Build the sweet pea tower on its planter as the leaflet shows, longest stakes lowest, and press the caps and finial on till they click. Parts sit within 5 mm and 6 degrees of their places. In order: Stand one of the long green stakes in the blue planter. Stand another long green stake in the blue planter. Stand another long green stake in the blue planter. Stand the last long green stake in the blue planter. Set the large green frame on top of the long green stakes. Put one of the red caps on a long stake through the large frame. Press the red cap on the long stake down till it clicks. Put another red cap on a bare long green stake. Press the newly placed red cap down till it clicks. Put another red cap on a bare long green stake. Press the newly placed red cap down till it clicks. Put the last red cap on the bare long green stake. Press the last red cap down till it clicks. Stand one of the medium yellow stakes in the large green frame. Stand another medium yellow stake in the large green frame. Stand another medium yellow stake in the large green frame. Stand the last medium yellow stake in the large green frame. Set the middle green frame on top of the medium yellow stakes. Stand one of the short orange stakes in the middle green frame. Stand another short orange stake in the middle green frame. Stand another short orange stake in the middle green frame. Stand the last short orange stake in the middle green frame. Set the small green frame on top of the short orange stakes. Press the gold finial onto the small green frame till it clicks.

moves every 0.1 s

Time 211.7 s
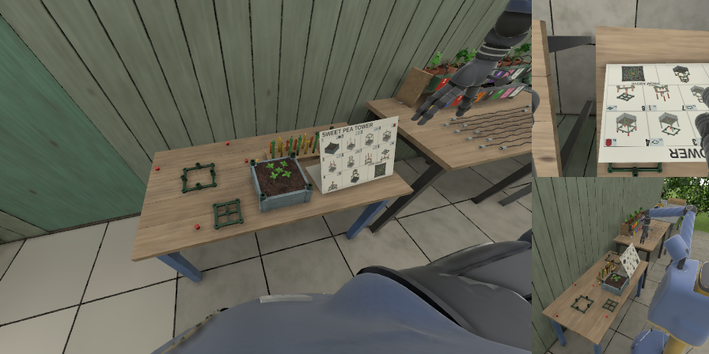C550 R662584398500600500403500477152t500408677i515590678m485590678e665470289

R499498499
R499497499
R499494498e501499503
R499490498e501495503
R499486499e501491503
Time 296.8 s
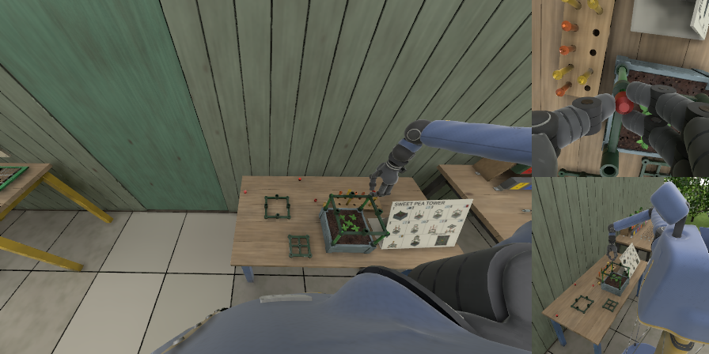C550 R643685386501600500509500400007t500484676i515515678m485513678e687552299

Re500499503
hold
R498498499
hold
hold
hold
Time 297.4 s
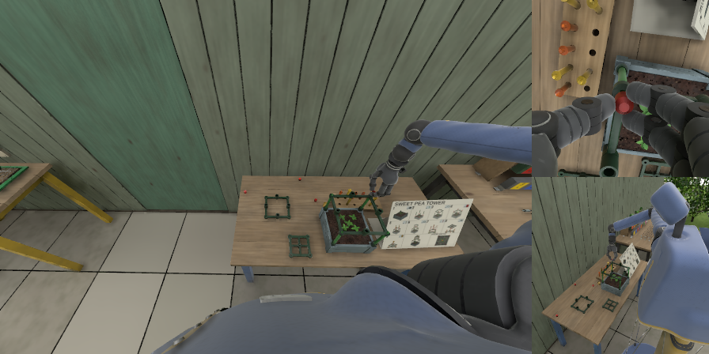C550 R643685386500600500509500400007t500484676i515515678m485513678e687551300

R498498499
hold
R499498499t500505498i500495498m500497499
hold
hold
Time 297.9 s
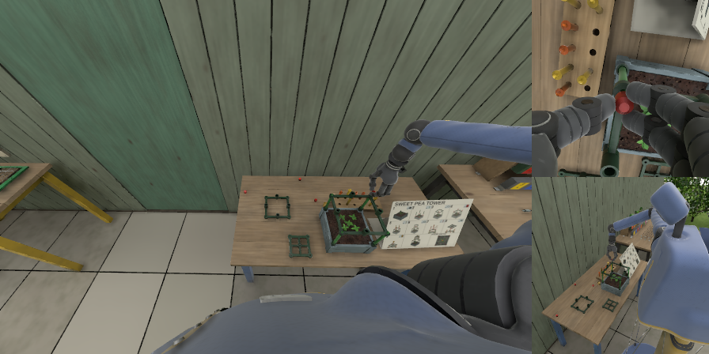C550 R643685386500600500509500400007t500484676i515515678m485513678e687551300

R499499499
R499501499499500499500
R499503499
R499504499
R500504499
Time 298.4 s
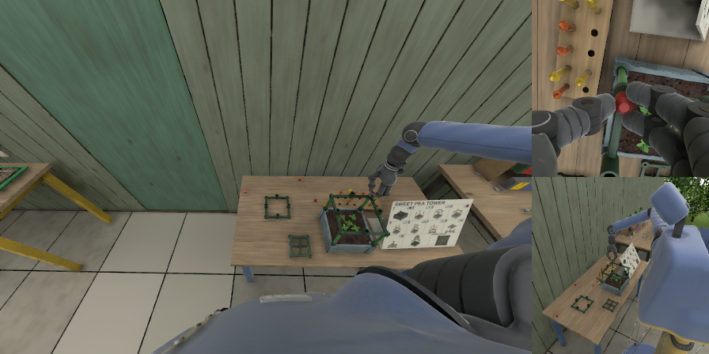C550 R643687386501600499509499400007t500484676i515515678m485513678e686551302

R500503499
R499503498
R499504498
R499502499
R499500499
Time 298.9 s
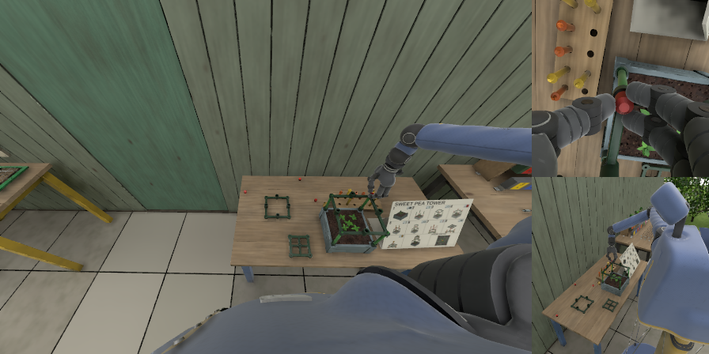C550 R643689386501600499509499400007t500484676i515515678m485513678e685551303

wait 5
R500498499
hold
hold
R499498498
hold
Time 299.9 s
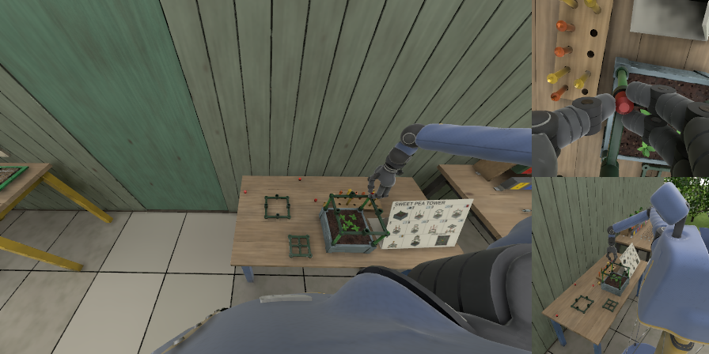C550 R643690386501600499509499400007t500484676i515515678m485513678e686551302

hold
Rt500504499i500496499m500498500
Rt500501500i500499500m500499500
Rt500499500i500501500m500501500
Rt500498500i500502500m500502500
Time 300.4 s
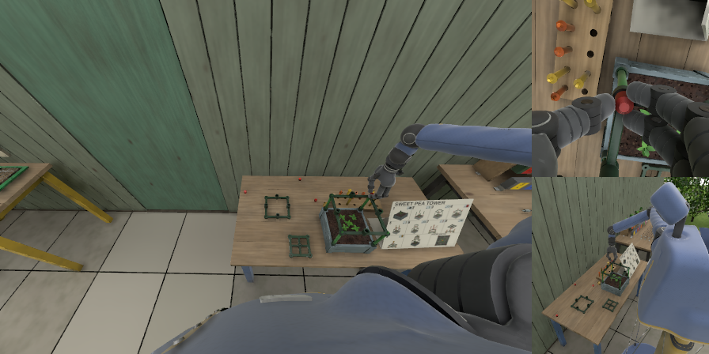C550 R643690386501600499509499400008t500484677i515515678m485513678e686551302

Rt500497500i500503500m500503500
Rt500496500i500504500m500505500
Rt500493500i500508500m500510500
Ri500506500m500508500
hold
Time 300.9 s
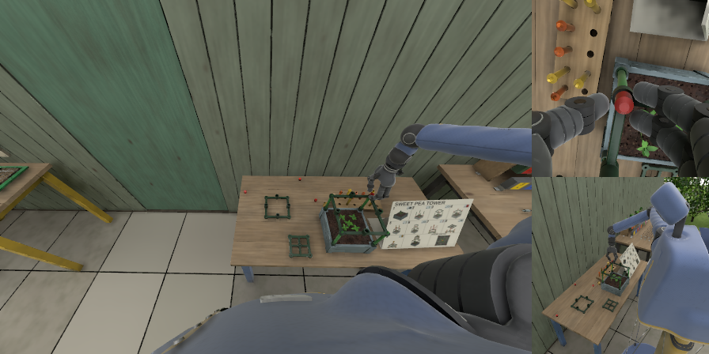C550 R643690386501600499509499400023t500477677i515523678m485522678e686551302

hold
R499497499
R499493499
R499488498
R500486496
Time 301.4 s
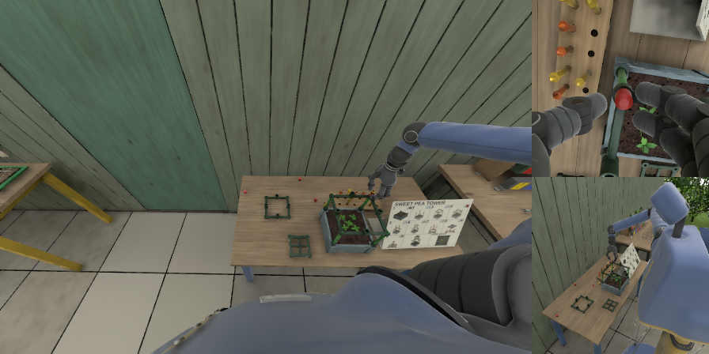C550 R643687386501600499509499400026t500475677i515524678m485524678e686551301

R500486493
R500491488
R500497483501500500500
R501500483
R501499486501500500500
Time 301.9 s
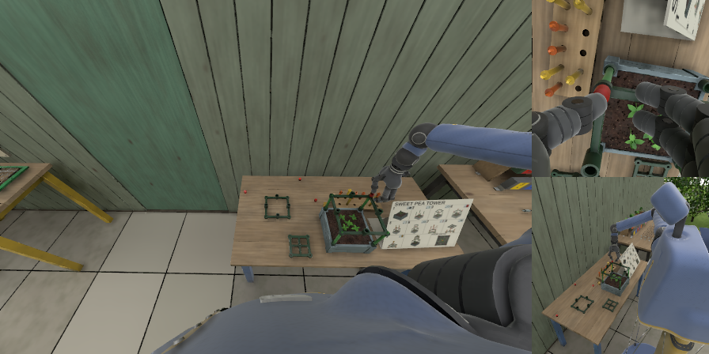C550 R644684380501600500509500400026t500475677i515524678m485524678e689552294

R500499492
hold
hold
hold
R499500498
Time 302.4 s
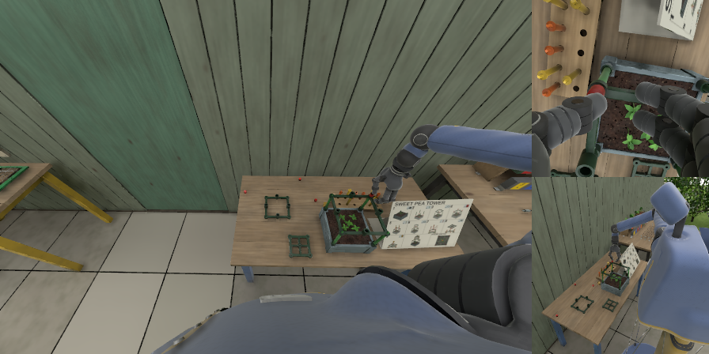C550 R644684378501600500509500400026t500475677i515524678m485524678e690552292

R499502498
R499503499
R499505499
R499506498t500498501
R500508498
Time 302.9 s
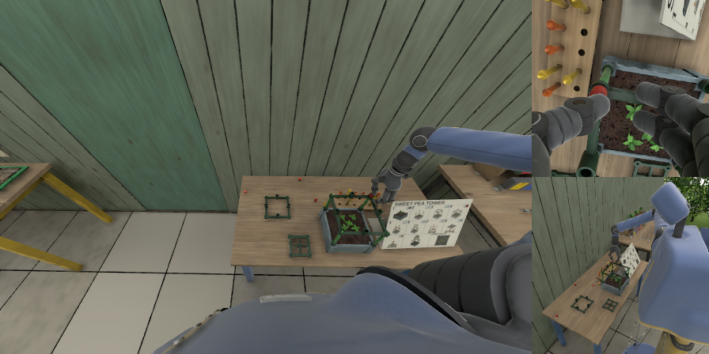C550 R644686379501600502509501400023t500479675i515524678m485524678e690552293

R501510498t500495502
R501511497
Rt500492504
R500499499500500500500t500490505
R500499498499500500500t500489506
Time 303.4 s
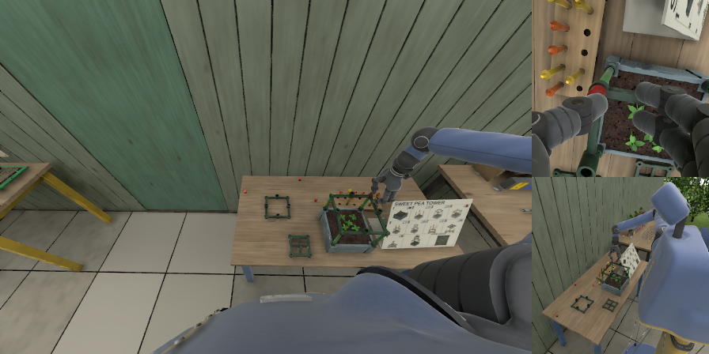C550 R644685380500600503509503400026t500475677i515524678m485524678e690552291

Rt500493503
hold
hold
hold
R499496497497500500500t500494502i500501500m500501500
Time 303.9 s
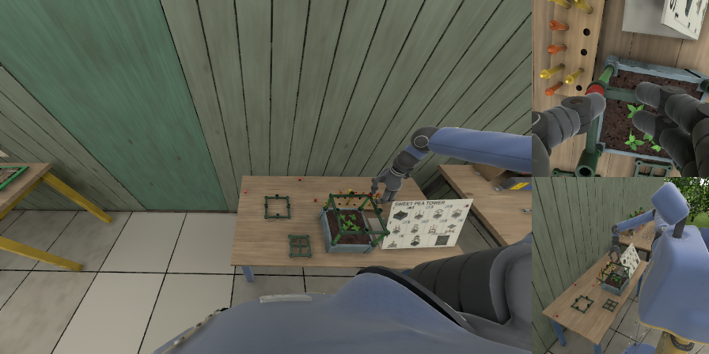C550 R644685379500600502509502400029t500473678i515524678m485524678e690552291

R496489498t500494501
R488485502t500500499
R480484504t500504498
R471490507500500499500t500505499
R464497510t500503499
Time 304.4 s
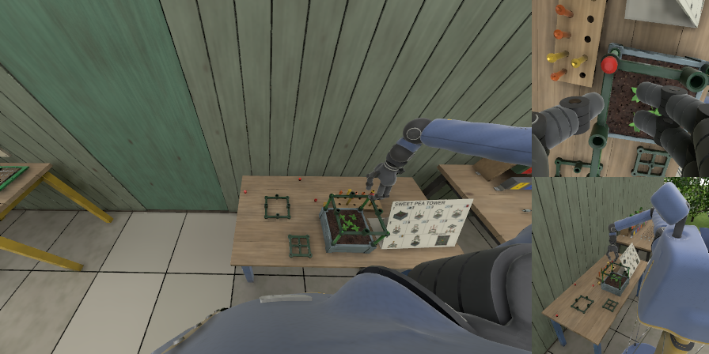C550 R634680382501600501509501400029t500473677i515525678m485525678e688551297

R456501513
R452503514e482495542
R450503515e478494544
R449502515
R449503514
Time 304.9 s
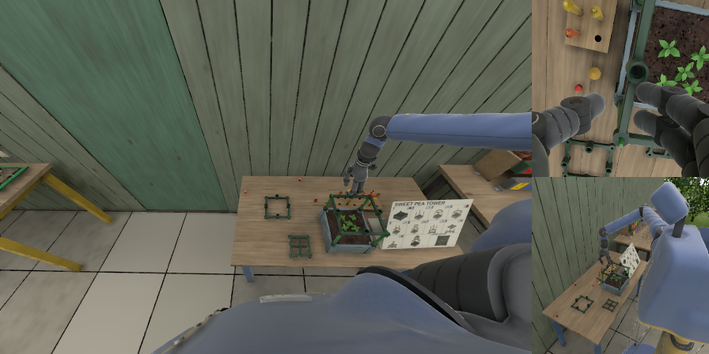C550 R607682390501600500509500400029t500474677i515525678m485525678e677549320

R450505514
R450508514e470501542
R450509514500500501500e467501542
R451510514
R452512514
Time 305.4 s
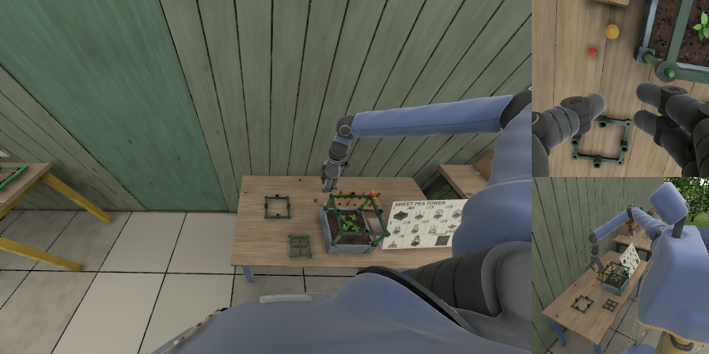C550 R580688399501600500509500400029t500474677i515525678m485525678e659549343

R452514513500500500500
R452515513
R453517514e460513532
R454518513e459513530
R453518513e458514528
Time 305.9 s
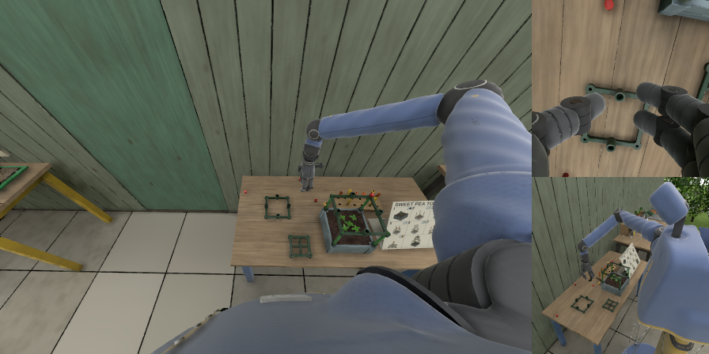C550 R554698407502600499509499400029t500474677i515525678m485525678e637555362

R453518513500500501500e460516524
R454518513e459517522
R455518513e457516521
R454518513e456517519
R452518514
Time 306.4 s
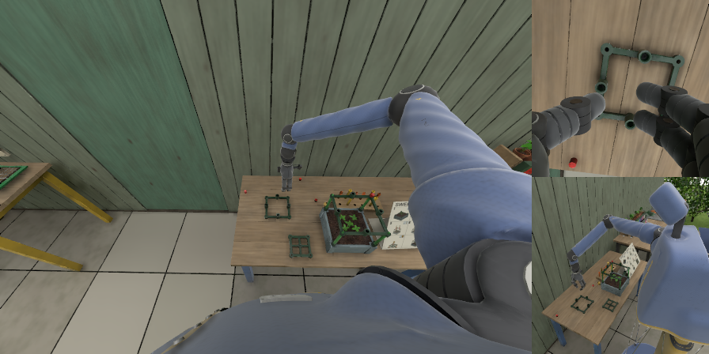C550 R529710415501600498509498400029t500474677i515525678m485525678e613564375

R453518513
R453518513
R455519513
R454519513
R454518513
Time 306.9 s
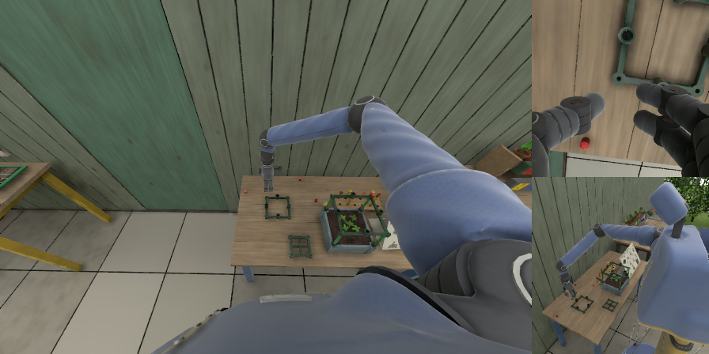C550 R503721423501600498509498400029t500474677i515525678m485525678e586575382

R454517513e445518506
R453518513500500500500
R454518513
R454519514
R456518513
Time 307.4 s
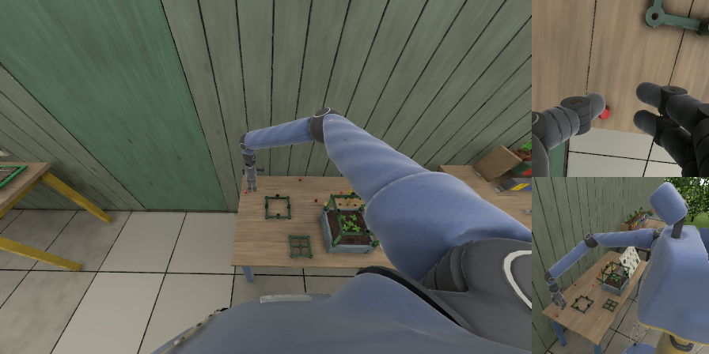C550 R481731430501600497509497400029t500474677i515525678m485525678e556585382

R462516510
R472515507
R484513505
R493512502
R498507500
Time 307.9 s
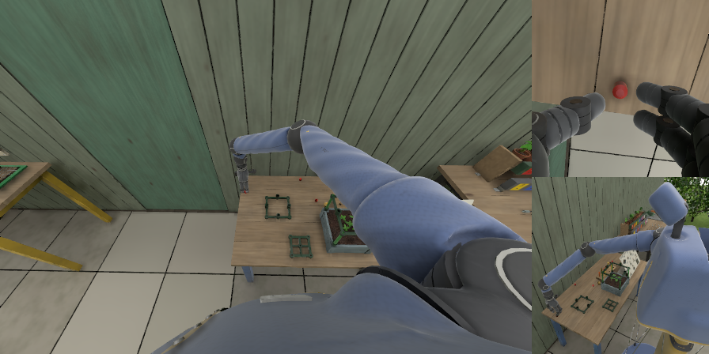C550 R468741435501600497509497400029t500474677i515525678m485525678e537594378

hold
hold
R500498498
hold
R500502499501500500500
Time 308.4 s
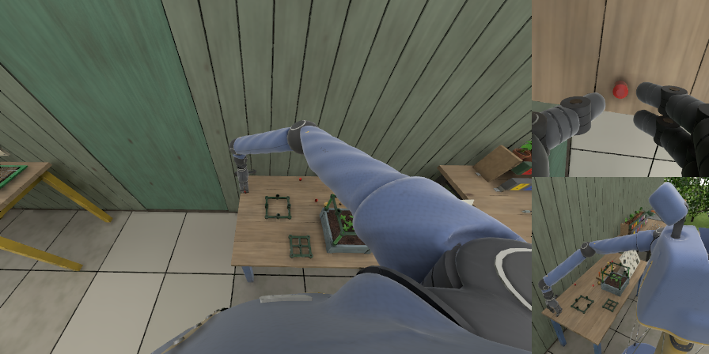C550 R467741435501600498509498400029t500474677i515525678m485525678e537594378

R500508500502500500500
R500515499502500500500
R500518499
R499516499501500500500
R500509499
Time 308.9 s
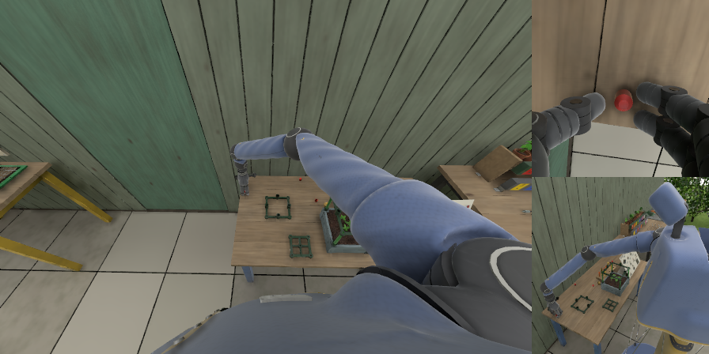C550 R467750435501600500509500400029t500474677i515525678m485525678e534600375

R500504498
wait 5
R500498499
hold
hold
R500499498
hold
Rt500505500i500495500m500495500
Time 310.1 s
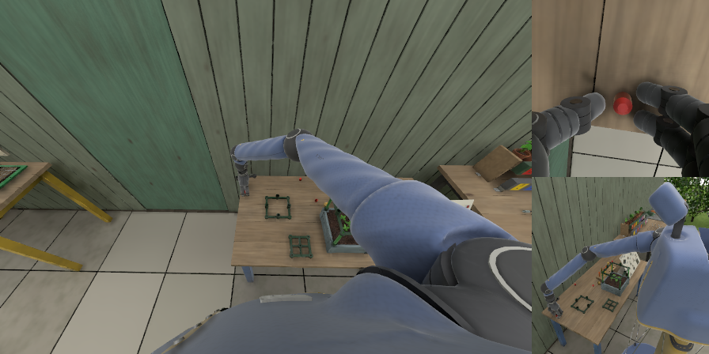C550 R468750435501600500509500400029t500474677i515525678m485525678e534601375

Ri500494500m500494500
Rt500505500i500494500m500494500
Rt500505500i500494500m500494500
Rt500505500i500494500m500494500
Rt500505500i500494500m500494500
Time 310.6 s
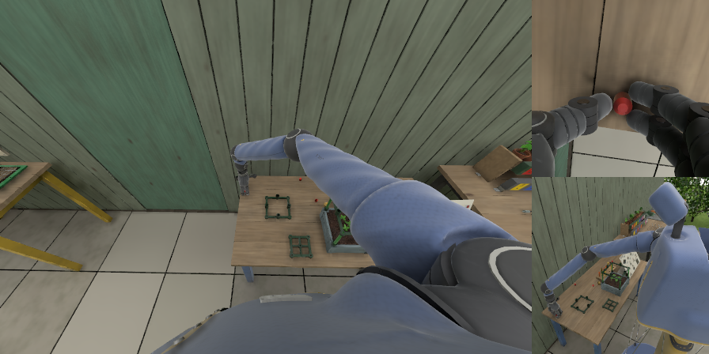C550 R468750435501600500509500400013t500481677i515516679m485516679e534601375

Rt500505500i500494500m500494500
Rt500501500i500494500m500499500
Rt500503499i500497499m500497499
Rt500506497i500496497m500495497
Ri500497498
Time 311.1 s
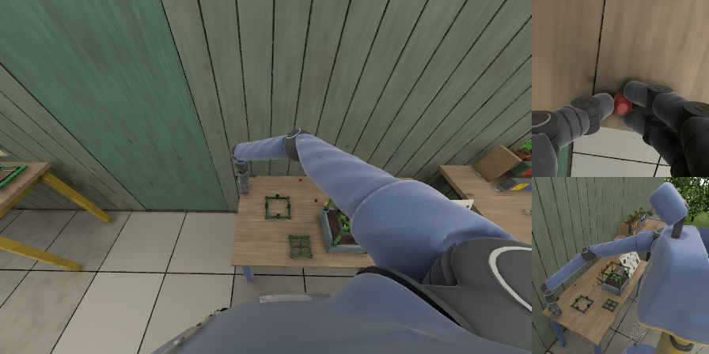C550 R468750435501600500509500400008t500483677i515513679m485514679e534601375

Rt500505498i500498498m500497498
Ri500498499m500497499
hold
Ri500497499m500496499
R500497499
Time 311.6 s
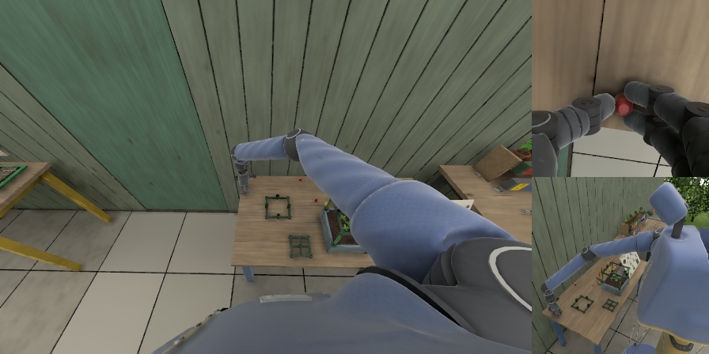C550 R468750435501600500509500400007t500484677i515513678m485514678e534601375

R501492499
R503485497
R512478494
R522474491
R533474487t500505498m500495498e544478511
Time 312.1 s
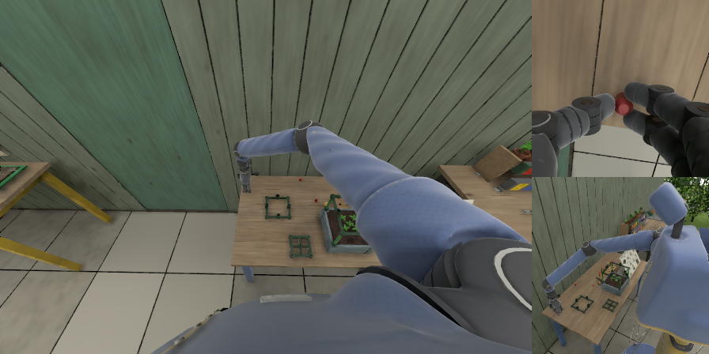C550 R473742433501600501509501400007t500484677i515513678m485514678e546594379

R541476483i500496499e548478510
R544476482
R544476482
R545476482
R545476482
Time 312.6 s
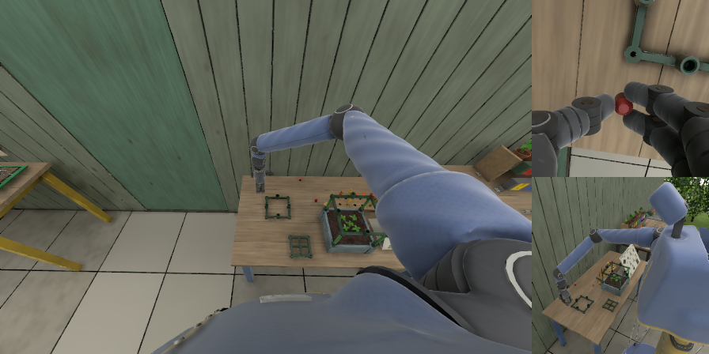C550 R496729424501600501509501400007t500484676i515513678m485514678e576581382

R545477482
R545477482
R544476482e544481492
R544476482e544479490
R544476482
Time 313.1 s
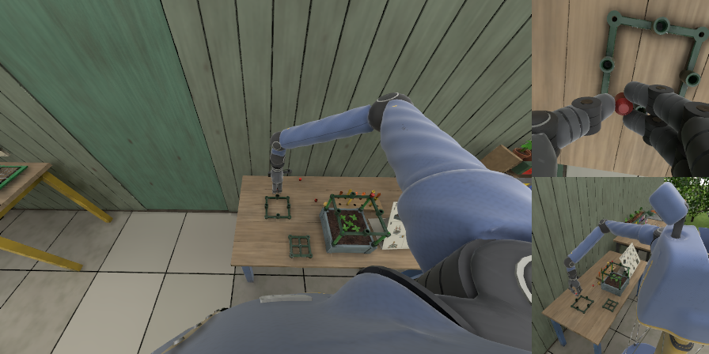C550 R521716414500600501509501400007t500484676i515513678m485514678e604570378

R545477482
R545476482
R544476482
R544476482
R544477482e542484476
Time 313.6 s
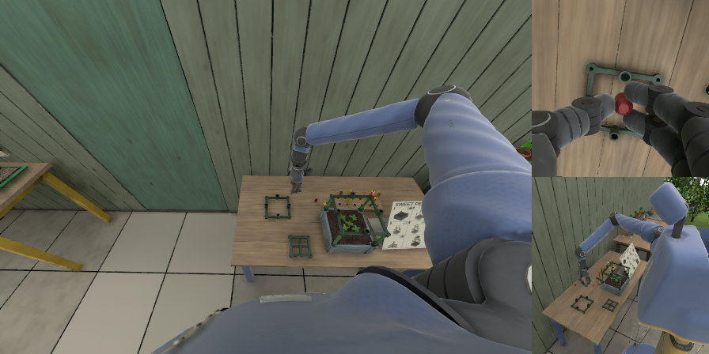C550 R546704404500600501509501400007t500484676i515513678m485514678e630560366

R544476482e541484474
R543476482e540486472
R544476482e540487469
R544476482e539488467
R543476482500499500500e537489465
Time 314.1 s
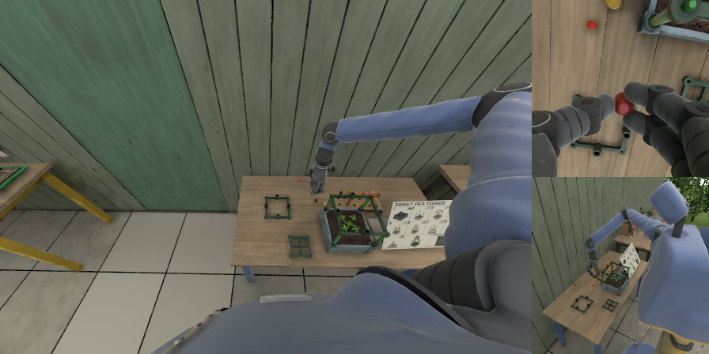C550 R571691395500600501509501400007t500484676i515513678m485514678e653552349

R543477482
R537480485
R529485488
R520491491
R514497493
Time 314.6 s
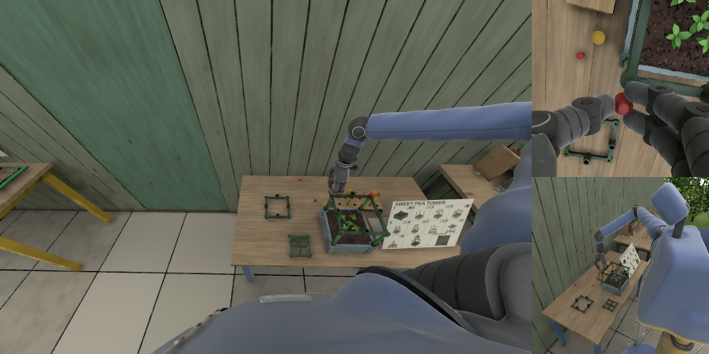C550 R589682388500600501510501401007t500484676i515513678m485514678e669548332

R509504495
R504508497
R501505499
R500500499500500499500
R499498498
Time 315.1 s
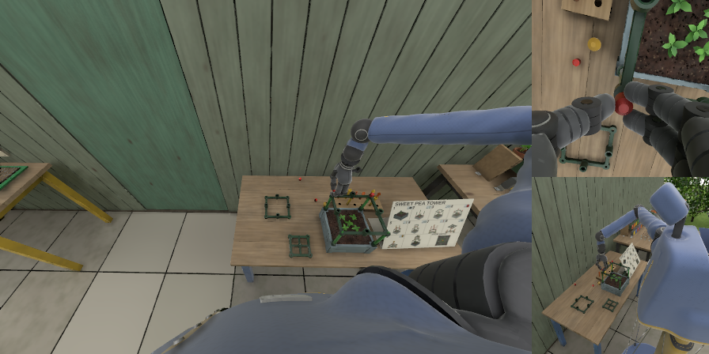C550 R592685387501600501510501400007t500484676i515513678m485514678e670549330

hold
hold
hold
R499500499499500500500
R498501500498500500500
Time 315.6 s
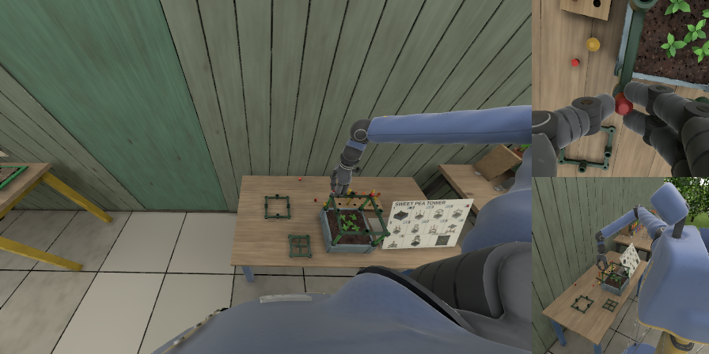C550 R592685387501600500510499400007t500484676i515513678m485514678e669549331

R498503500498500500500
R498504499
R499504498
R500503498e499498502
R500503499e498499502
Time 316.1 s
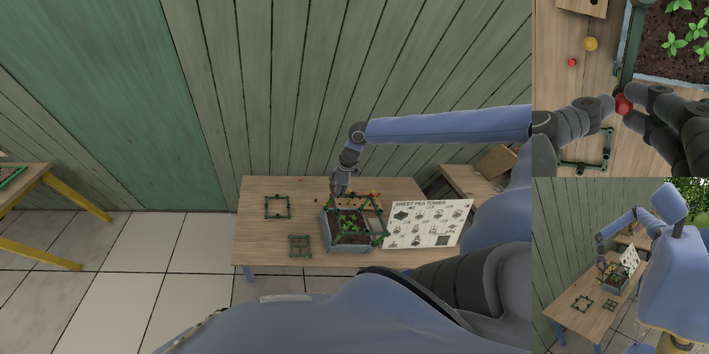C550 R592688387501600498510498401007t500484676i515513678m485514678e668550333

R499504499
R499503499
hold
hold
R499498498
hold
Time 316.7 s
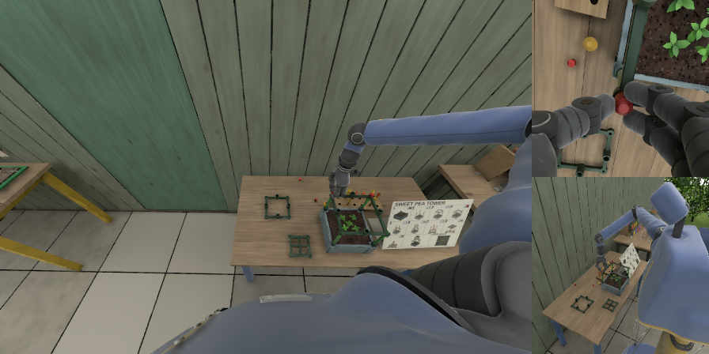C550 R592690387501600498510498401007t500484676i515513678m485514678e667550334

Rt500503499i500498499m500498499
Rt500501500i500499500m500499500
Rt500498500i500502500m500502500
Rt500497500i500503500m500503500
Rt500496500i500504500m500504500
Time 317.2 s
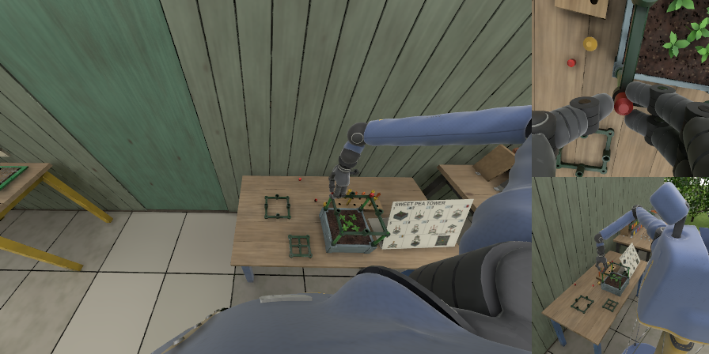C550 R592690387501600498510498401012t500481677i515515678m485516678e667550334

Rt500492500i500510500m500509500
Rt500494500m500507500
Ri500506500
hold
hold
R499496499
